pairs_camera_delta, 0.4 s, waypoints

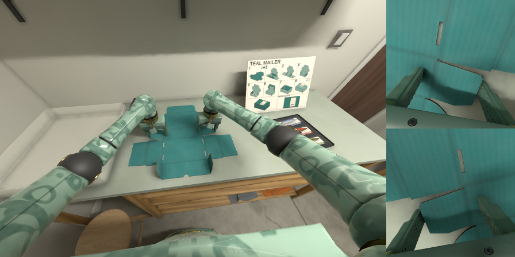R 74 8 701, -5 62 78, -99 5 -11, 80. L -185 32 681, 4 62 79, -99 11 -3, 80. Base. Head -6 49. Camera 549, 0 -66 -75

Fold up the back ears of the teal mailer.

R: position x=-11 y=-10 z=-14 rotation rx=+0.0 ry=-1.5 rz=+0.8 | L: position x=+9 y=-12 z=-12 rotation rx=+0.2 ry=+0.8 rz=-0.9
